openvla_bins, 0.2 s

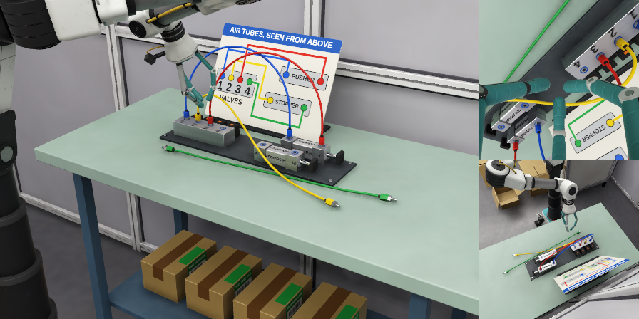R -98 -163 1642, 31 71 63, 28 -70 65, 17, tips 0 -19 199, 11 7 200, -11 7 200. Base. Camera 759, -3 -90 -44

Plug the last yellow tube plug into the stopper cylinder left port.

152 132 102 106 111 121 26 128 128 128 128 128 128 128 128 128 128 128 128
